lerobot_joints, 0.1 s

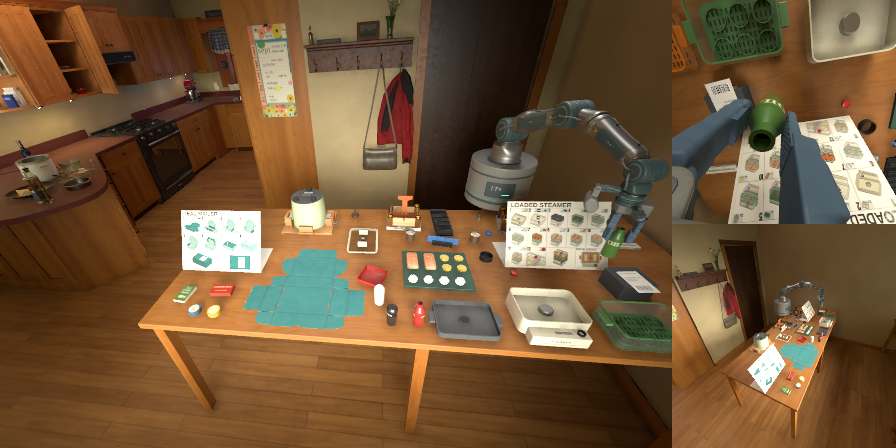R joints -24 61 48 0 71 -146, 717 302 1066, 0 -1 -100, -18 -98 1, 40. Torso joints 318. Base. Camera 1853 -236 1730, -76 -36 -55, -38 92 -7
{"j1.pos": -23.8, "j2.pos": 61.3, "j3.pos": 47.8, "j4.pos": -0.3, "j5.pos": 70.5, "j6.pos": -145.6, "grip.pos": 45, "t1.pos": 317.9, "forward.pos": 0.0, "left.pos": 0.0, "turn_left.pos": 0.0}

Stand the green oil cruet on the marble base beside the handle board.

{"j1.pos": -23.7, "j2.pos": 60.4, "j3.pos": 49.2, "j4.pos": -0.3, "j5.pos": 69.8, "j6.pos": -145.8, "grip.pos": 34, "t1.pos": 317.9, "forward.pos": -18.3, "left.pos": -18.3, "turn_left.pos": 0.0}
